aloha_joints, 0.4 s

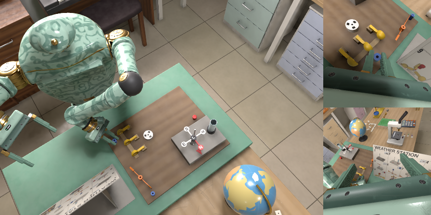R joints 119 38 -50 98 -120 100 -11, 567 -115 437, 57 58 -57, 71 -70 0, 110. L joints 127 0 -116 111 -142 124 111, 484 71 85, 49 52 -70, 73 -68 1, 17. Torso joints 194. Camera 952 169 1201, -44 13 -89, 35 94 -4
[2.209, -0.001, -2.018, 1.941, -2.483, 2.171, 1.935, 0.15, 2.069, 0.669, -0.881, 1.708, -2.097, 1.743, -0.199, 1.00, 0.194]

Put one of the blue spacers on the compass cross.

[2.384, 0.292, -2.022, 2.139, -2.487, 2.049, 1.737, 0.08, 2.069, 0.669, -0.882, 1.708, -2.097, 1.743, -0.199, 1.00, 0.194]
